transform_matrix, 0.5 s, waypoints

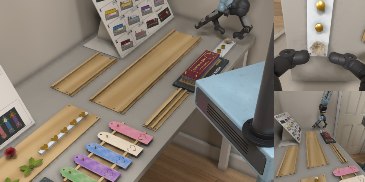R 635 -215 41, 4 3 -100, 84 54 5, 34, tips 0 -30 158, 30 125 157, 0 27 160, -30 125 157. Camera -551 719 853, 73 -33 -60, -41 -91 -1
matrix: -0.543 0.839 0.036 0.635 0.840 0.542 0.029 -0.215 0.005 0.046 -0.999 0.041; gripper: 0.034; thumb: 0.000 -0.030 0.158; index: 0.030 0.125 0.157; middle: 0.000 0.027 0.160; ring: -0.030 0.125 0.157

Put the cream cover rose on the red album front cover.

matrix: -0.536 0.843 0.042 0.635 0.844 0.535 0.036 -0.216 0.008 0.055 -0.998 0.024; thumb: 0.000 -0.030 0.157; index: 0.030 0.125 0.156; middle: 0.000 0.026 0.160
